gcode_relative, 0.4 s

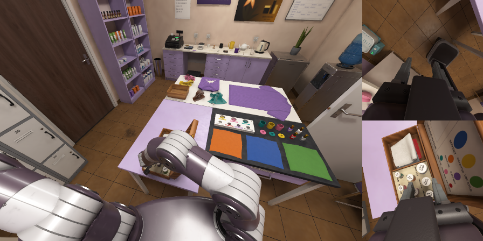R 403 76 987, 51 -26 -82, -46 -89 0, 47. L 160 454 998, -1 -1 -100, 31 -95 0, 56. Base. Camera 22 -2 1669, 70 -5 -71, -6 -100 0

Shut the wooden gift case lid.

T1 G91 G1 X-7.6 Y-9.3 Z53.0 A2.6 B6.0 C10.3 S48.5
